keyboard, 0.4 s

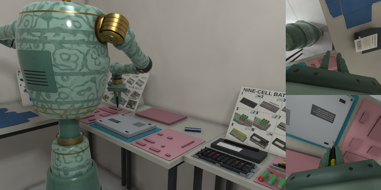R -158 391 1493, 1 100 0, -98 1 18, 14. L -585 307 1503, 0 100 1, -25 -1 97, 22. Base. Camera 506, 0 22 97, 100 -1 0

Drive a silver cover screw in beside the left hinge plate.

R> a1 w1 e51 x13
